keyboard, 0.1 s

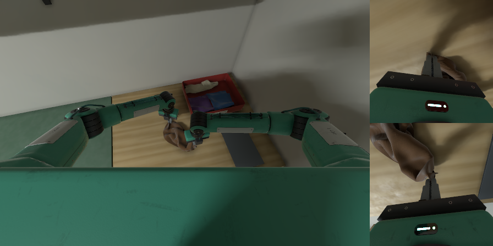R 55 715 293, -1 100 1, 97 0 24, 3. L -95 801 475, -1 100 -1, 96 1 -27, 2. Base. Head 0 60. Camera 816, 0 87 50, 100 0 0

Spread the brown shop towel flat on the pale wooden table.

L> a1 r1 x2
